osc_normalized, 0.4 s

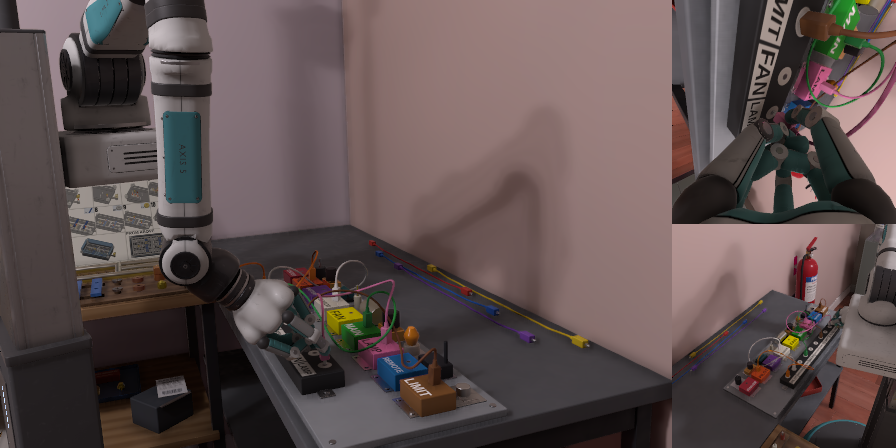R 247 -352 71, 71 -20 -67, 39 -69 61, 15, tips 0 11 131, 14 -4 147, -14 -19 85, -8 9 146, 15 8 111. Base. Camera -225 -1129 445, 54 82 -19, 83 -56 -4

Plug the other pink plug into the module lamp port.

[-0.010, 0.004, -0.044, 0.058, 0.221, 0.001, 0.84, 0.000, 0.000, 0.000, 0.000, 0.000, 0.000, 0.000, 0.000, 0.000, 0.000, 0.000, 0.000, 0.000, 0.000, 0.000, 0.000, 0.000, 0.000]
